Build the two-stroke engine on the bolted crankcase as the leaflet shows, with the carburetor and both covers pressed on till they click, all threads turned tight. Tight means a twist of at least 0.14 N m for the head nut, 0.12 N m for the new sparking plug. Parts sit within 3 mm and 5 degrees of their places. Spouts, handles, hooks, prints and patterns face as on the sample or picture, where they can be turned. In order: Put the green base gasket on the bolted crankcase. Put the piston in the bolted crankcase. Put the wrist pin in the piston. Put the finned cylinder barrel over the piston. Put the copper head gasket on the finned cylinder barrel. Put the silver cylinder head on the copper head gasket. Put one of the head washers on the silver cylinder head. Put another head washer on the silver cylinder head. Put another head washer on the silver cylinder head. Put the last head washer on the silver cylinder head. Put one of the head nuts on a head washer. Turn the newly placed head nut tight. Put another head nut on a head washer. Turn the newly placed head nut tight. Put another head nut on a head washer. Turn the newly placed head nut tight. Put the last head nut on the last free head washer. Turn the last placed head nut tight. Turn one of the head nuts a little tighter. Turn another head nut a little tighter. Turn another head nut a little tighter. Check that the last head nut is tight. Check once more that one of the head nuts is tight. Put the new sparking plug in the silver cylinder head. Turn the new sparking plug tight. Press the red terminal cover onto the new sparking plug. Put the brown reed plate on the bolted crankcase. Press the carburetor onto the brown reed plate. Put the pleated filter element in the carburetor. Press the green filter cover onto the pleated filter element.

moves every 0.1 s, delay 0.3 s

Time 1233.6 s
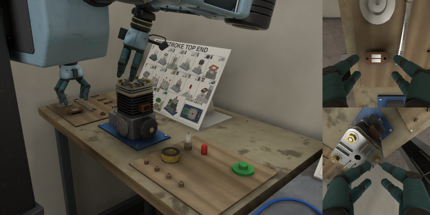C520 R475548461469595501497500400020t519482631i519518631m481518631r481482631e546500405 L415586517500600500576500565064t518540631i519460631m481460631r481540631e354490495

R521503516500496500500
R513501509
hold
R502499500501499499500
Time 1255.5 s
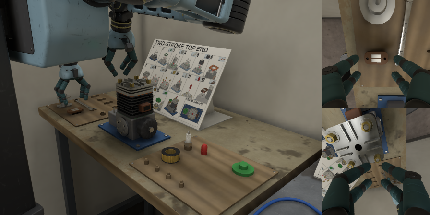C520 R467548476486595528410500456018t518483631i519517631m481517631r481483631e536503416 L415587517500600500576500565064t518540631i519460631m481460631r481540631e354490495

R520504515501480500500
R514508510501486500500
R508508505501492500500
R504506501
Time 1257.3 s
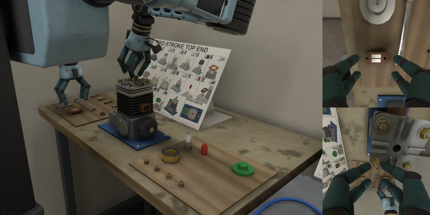C520 R476553485476595520435500424018t518483631i519517631m481518631r481482631e538504414 L415587517500600500576500565064t518540631i519460631m481460631r481540631e354490495

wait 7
Rt500504500i500496500m500496500r500505500
hold
Rt500504500i500496500m500496500
Ri500496500m500496500r500505500
Rt500499500i500496500m500496500r500505500
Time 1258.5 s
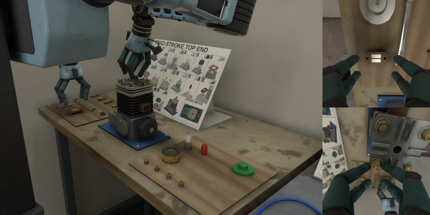C520 R476553485476595520435500424017t518484631i519517631m481517631r481483631e538504414 L415586517500600500576500565064t518540631i519460631m481460631r481540631e354490495

Ri500501500m500496500
Ri500501500m500496500r500505500
R500500499m500496500r500505500
Rm500496500
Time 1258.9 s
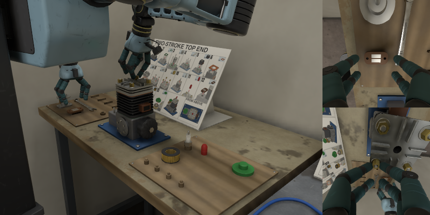C520 R476553485476595520435500424011t518486631i519513631m481512631r481489631e538504414 L415587517500600500576500565064t518540631i519460631m481460631r481540631e354490495

Rm500496500r500503500
Rt500507497i500488495m500490495r500511494
Rt500522489i500468481m500470480r500530479
Rt500502500i500496499m500495498r500505498
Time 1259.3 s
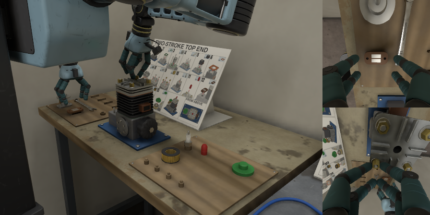C520 R476553485476595520435500424013t518485631i519514631m481508631r481494631e538504414 L415587517500600500576500565064t518540631i519460631m481460631r481540631e354490495

Rt500514493i500477487m500476485r500524485
Rt500527484i500461470m500461467r500539466
Rt500533477i500454458m500455454r500545453
Rr500544454
R500499498500502500500t500531479m500456455
R500499498500504500500
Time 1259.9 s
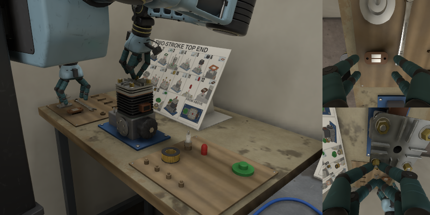C520 R476554485476595520435500424006t518489629i519511630m481505630r481496630e538504414 L415587517500600500576500565064t518540631i519460631m481460631r481540631e354490495

R501502499500506499500t501526482i500459462
R502502499500507500500
R502502499500509500500
R502502500500512500500
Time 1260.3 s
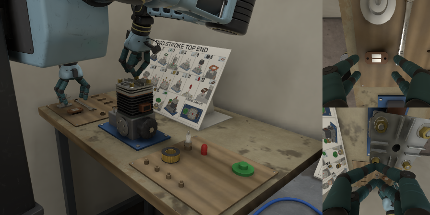C520 R476553485477595521433500426000t518492627i519505628m481505630r481496630e538504414 L415586517500600500576500565064t518540631i519460631m481460631r481540631e354490495

R503502500500516500500
R503502500500520500500
R503502500500522501500
R503502499500519501500e500500500
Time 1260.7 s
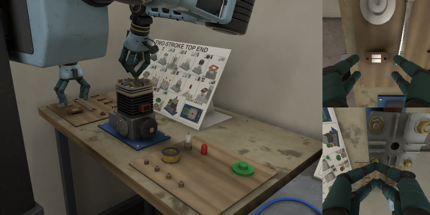C520 R477553485480595523425501434000t518492627i519506628m481505630r481496630e537504414 L415587517500600500576500565064t518540631i519460631m481460631r481540631e354490495

R502502499500514500500
R502502499500509500500
R502503499500506500500
R502503499500505500500
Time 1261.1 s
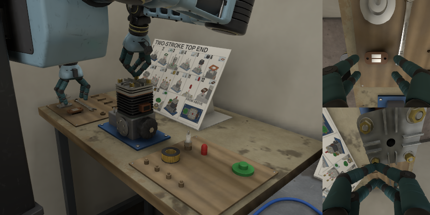C520 R477553486485595527412500452000t518492627i519506628m481505630r481496630e537504414 L415586517500600500576500565064t518540631i519460631m481460631r481540631e354490495

R502503498500505500500
hold
hold
hold
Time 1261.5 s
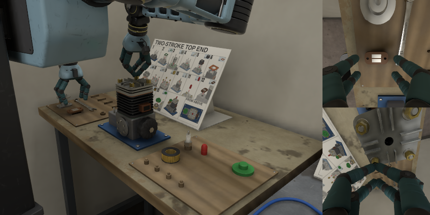C520 R477553486487595528409500458000t517492628i519506628m481505630r481496630e537503415 L415586517500600500576500565064t518540631i519460631m481460631r481540631e354490495

hold
R501500498500500500500
hold
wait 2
R500499498500500500500
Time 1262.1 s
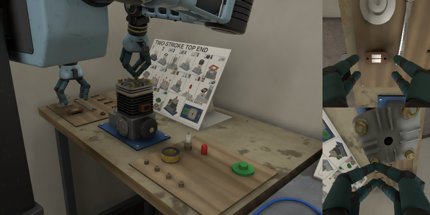C520 R477553486488595528409500459000t517492628i519506628m481505630r481496630e537503415 L415587517500600500576500565064t518540631i519460631m481460631r481540631e354490495

hold
Rm500457455r500543454
Rm500458455r500542454
R500499498500500500500t501528481
Rm500459455r500541454
Rm500460455r500540454
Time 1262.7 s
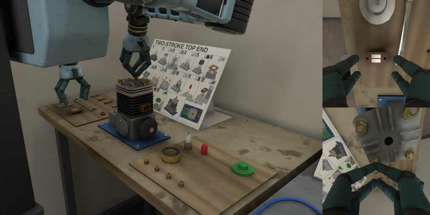C520 R477553486487595528409500458000t517492628i519505628m481505630r481496630e537503415 L415586517500600500576500565064t518540631i519460631m481460631r481540631e354490495

hold
Rt501527481i500461464m500461457r500538456
Rt501521487i500468475m500469470r500530469
Rt501506498i500489494m500492492r500507492
Rt501493502i500509502m500516502r500483502
Rt501490503i500513503m500520504r500479504
Rt501489504i500515504
Rt501491503i500508502m500509502r500491502
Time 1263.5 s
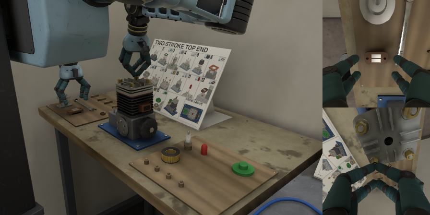C520 R477553486487595528409500458000t517492628i519505628m481505627r481495627e537503415 L415586517500600500576500565064t518540631i519460631m481460631r481540631e354490495

Rt500498501m500501501r500499501
Rt500501499m500498500r500502500
Rm500497500r500503500
hold
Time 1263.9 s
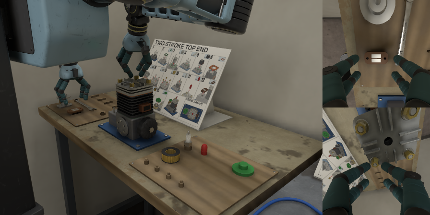C520 R477552486487595528409500458021t519481632i519518631m481523631r481477631e537503415 L415586517500600500576500565064t518540631i519460631m481460631r481540631e354490495

Rt500501500m500498500r500502500
Rm500498500r500502500
hold
R502498499501502500500
R502494498m500499500r500501500
R501486497501498500500r500501500
R500481493500491500500m500499500
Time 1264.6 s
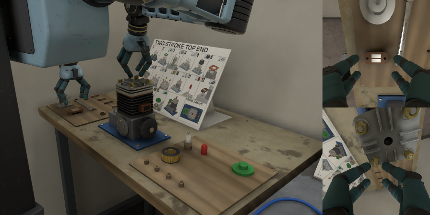C520 R477553486487595528409500458020t519482631i519518631m481520631r481480631e537503415 L415586517500600500576500565064t518540631i519460631m481460631r481540631e354490495

R498480485500482500500m500499500r500501500
R497484476500473500500
R496490468500466500500
R496495464500461500500
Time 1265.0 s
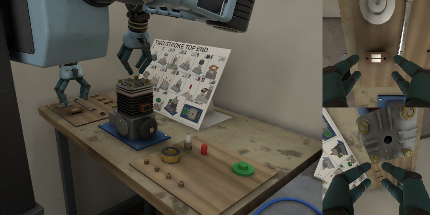C520 R478549485487595528410500456019t519483631i519518631m481519631r481481631e538502415 L415586517500600500576500565064t518540631i519460631m481460631r481540631e354490495

R495499462500459500500
R494503463500460500500
R494507464499464500500
R495509469499471500500
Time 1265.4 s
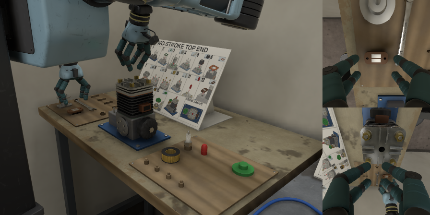C520 R476545476478595522431501427019t519483631i519518631m481518631r481482631e542501410 L415586517500600500576500565064t518540631i519460631m481460631r481540631e354490495

R496510476499480500500
R498508485500488500500
R499505491
hold
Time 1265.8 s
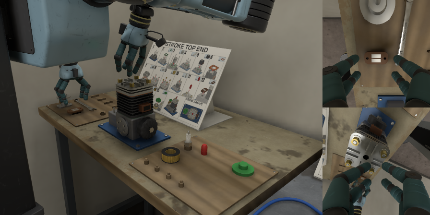C520 R474547464471595510468501405019t519483631i519518631m481518631r481482631e545502405 L415586517500600500576500565064t518540631i519460631m481460631r481540631e354490495

hold
hold
R500501499500502500500
R500502499500504501500
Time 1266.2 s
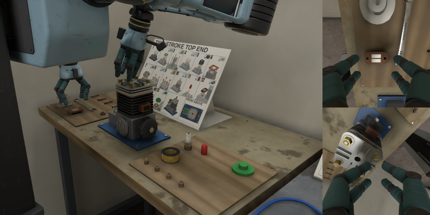C520 R474549461470595507478501402019t519483631i519518631m481518631r481482631e546503404 L415586517500600500576500565064t518540631i519460631m481460631r481540631e354490495

R500505499500506501500
R500507499500506500500
R500509499500504500500
R500509499
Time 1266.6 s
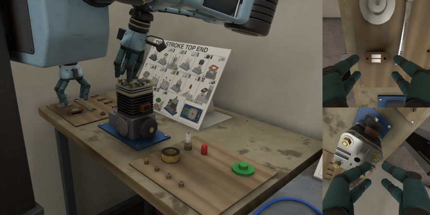C520 R474549461470595508476500403019t519483631i519518631m481518631r481482631e546503404 L415587517500600500576500565064t518540631i519460631m481460631r481540631e354490495

R500507499500501500500
R501505499
hold
R500501498
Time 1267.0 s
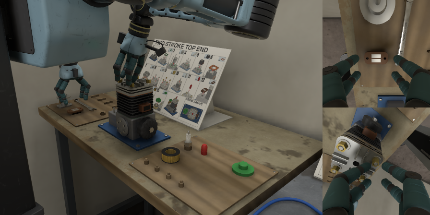C520 R474552461470595509471500404019t519483631i519518631m481518631r481482631e545505403 L415586517500600500576500565064t518540631i519460631m481460631r481540631e354490495

hold
hold
Rt500505500i500495500m500496500r500504500
hold
Rt500505500i500495500m500496500r500504500
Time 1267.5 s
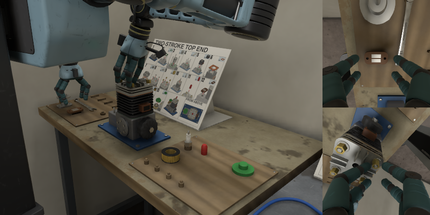C520 R474554461470595509471500404019t519483631i519518631m481518631r481482631e545505403 L415586517500600500576500565064t518540631i519460631m481460631r481540631e354490495

Rt500499500i500495500m500496500r500504500
Rt500499500i500495500m500496500r500504500
Ri500500499m500496500r500504500
Ri500501499m500496500r500504500
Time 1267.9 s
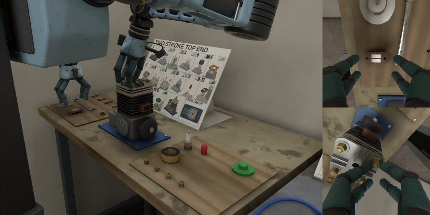C520 R474554461470595509471500404011t519486631i519514631m481514631r481486631e545505403 L415587517500600500576500565064t518540631i519460631m481460631r481540631e354490495

Rm500496500r500504500
Rm500496500r500504500
Rm500496500r500504500
Rt500507497i500491497m500491496r500509496
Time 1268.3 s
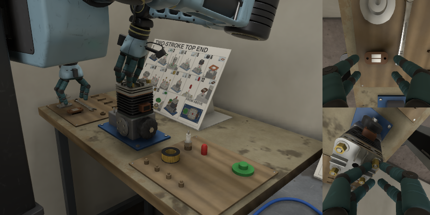C520 R474553461470595509471500404012t519485631i519513631m481510631r481490631e545505403 L415586517500600500576500565064t518540631i519460631m481460631r481540631e354490495

Rt500522489i500470483m500472481r500528481
Rt500532479i500457465m500459462r500541462
Rt500534476i500455459m500457456r500543456
R500499498500501500500t500533477m500458457r500542457
R501499498500503500500
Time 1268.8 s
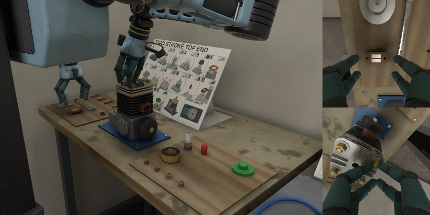C520 R474554461470595509471500404007t519488630i519511630m481505630r481495630e545505403 L415587517500600500576500565064t518540631i519460631m481460631r481540631e354490495

R501499498500504500500
R501499499500506500500
R501499499500507500500
R501499499501509500500
R501499499501512500500
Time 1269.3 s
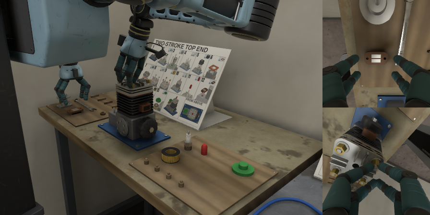C520 R474554461470595509469500405006t518489629i519511630m481504629r481496629e545505403 L415587517500600500576500565064t518540631i519460631m481460631r481540631e354490495

R501499500500516500500
R501499500500519500500
R501499500500521500500
R501499500500519500500
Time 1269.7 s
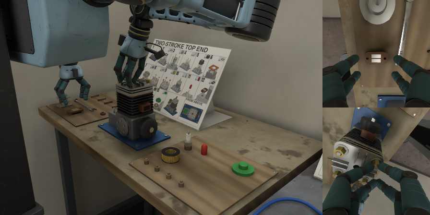C520 R474554461471595513460500409006t518489629i519511630m481504629r481496629e546506402 L415586517500600500576500565064t518540631i519460631m481460631r481540631e354490495

R501499499500513500500
R501499499500508499500
R501499499500505499500
R500499499500505500500
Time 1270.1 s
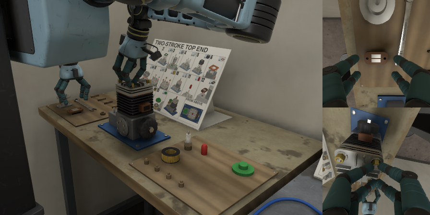C520 R474554462475595518440500420006t518489629i519511630m481504629r481496629e546506402 L415587517500600500576500565064t518540631i519460631m481460631r481540631e354490495

R500499498500505500500
hold
R500499498t502532478i499455458
hold
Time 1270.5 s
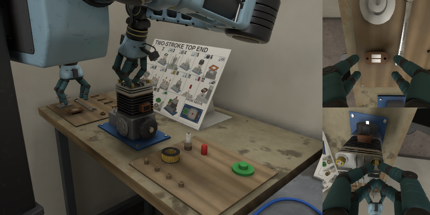C520 R475554462477595520434500425006t517489629i519511630m481504629r481496629e546506402 L415587517500600500576500565064t518540631i519460631m481460631r481540631e354490495

hold
R501499498501502500500
R501499498501504500500
R501499498500507500500
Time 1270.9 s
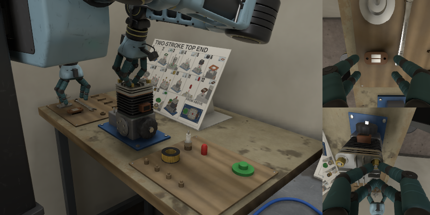C520 R475554463477595520432500426006t518488629i519511630m481504629r481496629e546507402 L415587517500600500576500565064t518540631i519460631m481460631r481540631e354490495

R501499499500508500500
R501499499500508500500
R501499498500507500500
hold
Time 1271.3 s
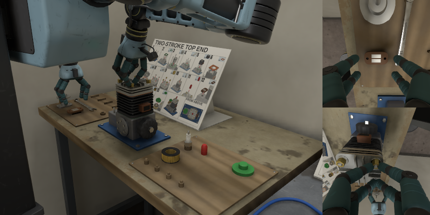C520 R475554463478595522430500428006t518488630i519511630m481504629r481496629e546507402 L415587517500600500576500565064t518540631i519460631m481460631r481540631e354490495

hold
hold
hold
Rt500518491i499472483m500474482r500526482
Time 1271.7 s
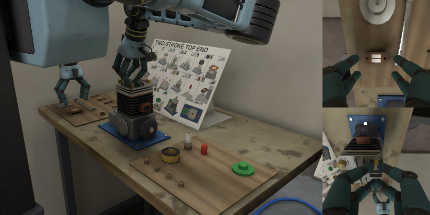C520 R475554463479595523425500434006t518488630i519511630m481504629r481496629e546507402 L415587517500600500576500565064t518540631i519460631m481460631r481540631e354490495

Rt500501500i500501500m500501500r500501500
Rt500498500i500502500m500502500r500498500
Rt501497500i500504500m500504500r500496500
Rt501497499
R500499499i500502500
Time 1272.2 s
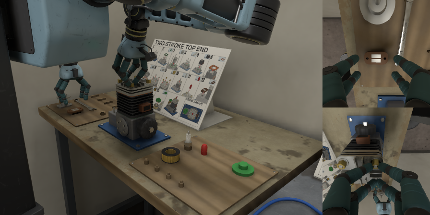C520 R475554463479595523425500434009t518487630i519512630m481507630r481494630e546507402 L415586517500600500576500565064t518540631i519460631m481460631r481540631e354490495

Ri500500499
Rt500501500i500501500m500506500r500494500
Rt500500501i500501501m500507501r500493501
Ri500502501r500493501
Rt500499501i500502501m500504501
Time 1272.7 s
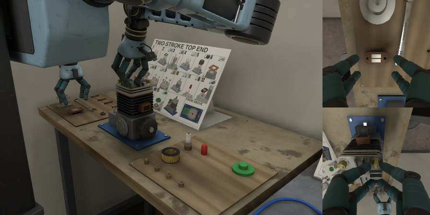C520 R475553463479595523424500435015t519483629i519515630m481510630r481491630e546507402 L415586517500600500576500565064t518540631i519460631m481460631r481540631e354490495

hold
hold
hold
hold
hold
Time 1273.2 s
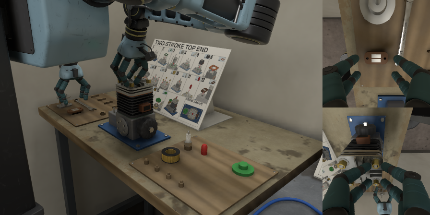C520 R475553463479595523424500435018t519483631i519517631m481517631r481483631e545507402 L415586517500600500576500565064t518540631i519460631m481460631r481540631e354490495

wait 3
R500497498t500497500i500503500m500503500r500497500
R500493498t500496500i500504500m500504500r500496500
R501487498
R504483497
R512484492
R523491485500499500500r500499500
R536504477500495499500e519492462
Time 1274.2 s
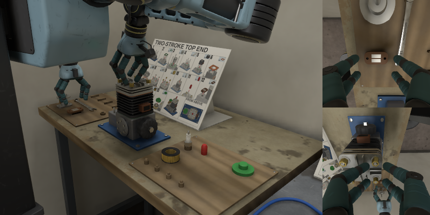C520 R475551463480595523424500435025t519480631i519520631m481520631r481480631e546506402 L415587517500600500576500565064t518540631i519460631m481460631r481540631e354490495

R545516471498488498500e519495453
R545523472497477496500e515495458
R539524475495467494500
R533523480495459492500
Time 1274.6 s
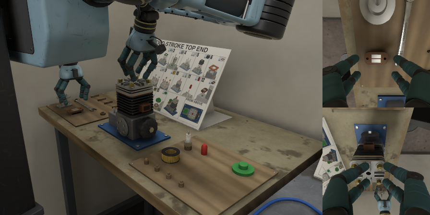C520 R484549458479595523427500432025t519479631i519521631m481521631r481479631e550504395 L415587517500600500576500565064t518540631i519460631m481460631r481540631e354490495

R528521483496456491500
R525520485497454491500
R523521485498454491500
R523522484499454490500
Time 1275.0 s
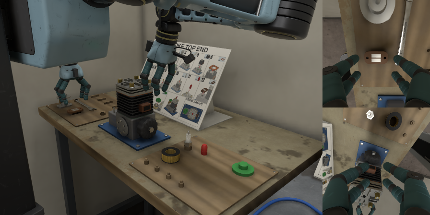C520 R497557450480597510458500409025t519479631i519521631m481521631r481479631e554502383 L415586517500600500576500565064t518540631i519460631m481460631r481540631e354490495

R523524484501455490500
R523527484502459491500
R523530484502465493500
R519528486502475495500
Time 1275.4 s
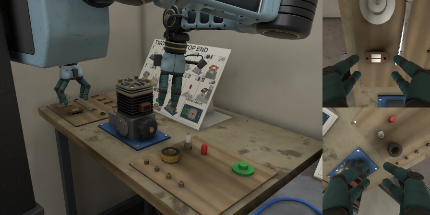C520 R506565445488599499511500401025t519479631i519521631m481521631r481479631e554502382 L415586517500600500576500565064t518540631i519460631m481460631r481540631e354490495

R515523489501485497500
R509514494501493498500
R504507496
hold
